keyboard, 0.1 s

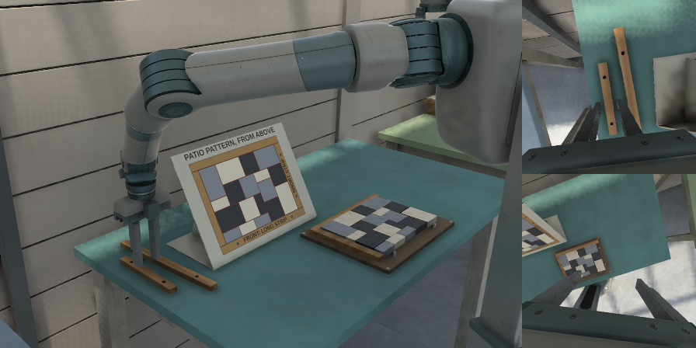R 495 269 1553, 0 100 0, 94 0 35, 128. L -270 695 1169, 0 100 0, 68 0 73, 38. Base. Camera 1628, 0 38 93, 100 -1 0

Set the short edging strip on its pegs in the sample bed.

L> f7
